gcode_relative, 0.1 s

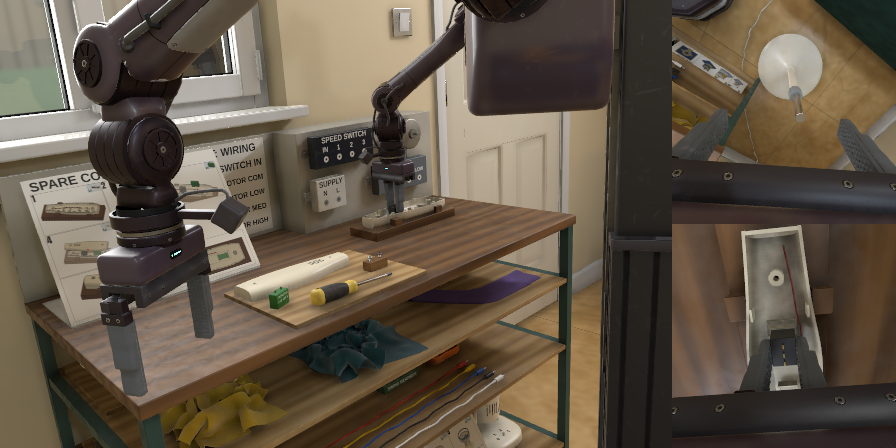R 412 -543 809, 0 -1 -100, 86 -51 1, 23. L 382 481 914, 0 0 -100, 0 100 0, 110. Base. Camera 17 939 1182, 34 -90 -26, -94 -33 -8

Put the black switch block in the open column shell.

T1 G91 G1 X-0.3 Y1.0 Z-1.2 A0.0 B0.0 C0.0 S0.3
